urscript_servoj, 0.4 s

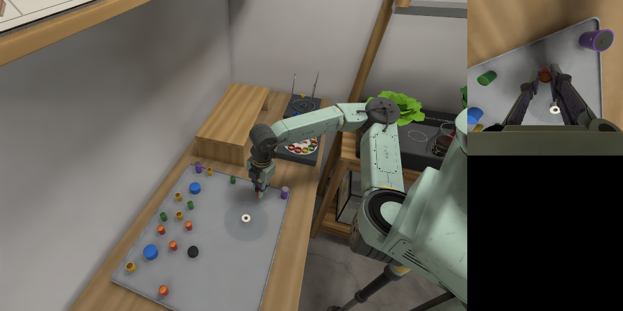R joints 69 107 -82 127 -71 86 148, 597 -18 48, 0 0 -100, -100 -1 0, 20. Torso joints 619. Base. Camera 295 427 762, 49 -51 -71, -74 -67 -3
servoj([1.2071, 1.8712, -1.4282, 2.2202, -1.2463, 1.4991, 2.5864])
rq_move(212)
set_torso([0.619])
set_base([0.000, 0.000, 0.0000])

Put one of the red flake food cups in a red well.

servoj([1.3303, 1.9175, -1.2792, 2.1354, -1.1250, 1.6150, 2.5225])
rq_move(222)
